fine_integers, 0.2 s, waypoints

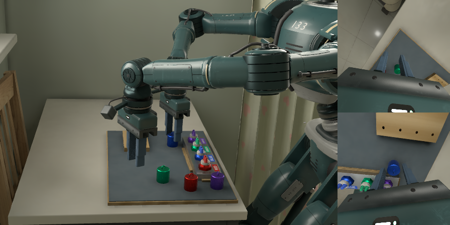R 406 -107 48, 0 0 -100, 34 -94 0, 46. L 541 210 116, 0 0 -100, 41 -91 0, 31. Base. Camera 625 1305 622, -13 -93 -33, -99 12 5
40634,-10692,4765,-30944,-5348,71,4621,54123,20957,11623,-30710,-6619,-11,3114,0,0,0

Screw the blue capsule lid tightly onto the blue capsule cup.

40634,-10691,3965,-30943,-5342,66,4621,54124,20965,11618,-30711,-6620,-9,3114,4,0,0
